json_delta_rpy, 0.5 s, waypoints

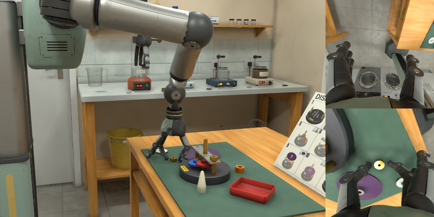R 430 -77 875, -1 0 -100, -82 57 1, 36, tips 0 -28 145, 23 87 140, 0 25 146, -23 87 140. L 440 430 1165, 0 0 -100, 0 -100 0, 126, tips 0 76 145, 23 -74 147, 0 -74 147, -23 -74 147. Base. Camera 59 -1200 1320, 28 94 -22, 96 -28 1

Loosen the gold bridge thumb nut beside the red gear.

{"right": {"position": {"x": 1.3, "y": -4.1, "z": 33.8}, "rotation": {"roll": 0.0, "pitch": 0.0, "yaw": -0.2}, "grip": 0.31, "thumb": {"thumb_x": 0.0, "thumb_y": -0.8, "thumb_z": 0.0}, "index": {"index_x": 0.0, "index_y": 14.3, "index_z": -10.2}, "middle": {"middle_x": 0.0, "middle_y": 1.7, "middle_z": -0.1}, "ring": {"ring_x": 0.0, "ring_y": 15.4, "ring_z": -10.7}}, "left": {"rotation": {"roll": 0.0, "pitch": -0.1, "yaw": 0.0}}}
